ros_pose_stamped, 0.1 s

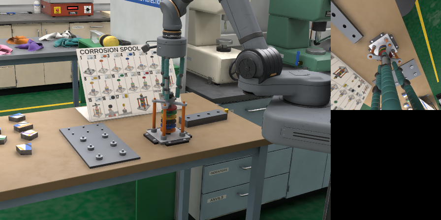R 518 -65 964, 0 1 -100, -87 49 1, 40. Camera -2 1298 1401, 34 -88 -32, -93 -37 3
pose: {position: {x: 0.5178, y: -0.0652, z: 0.9641}, orientation: {x: -0.506, y: 0.863, z: 0.004, w: 0.002}}
gripper: {position: 0.0403}

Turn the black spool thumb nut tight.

pose: {position: {x: 0.5184, y: -0.0664, z: 0.9641}, orientation: {x: -0.690, y: 0.724, z: 0.004, w: 0.001}}
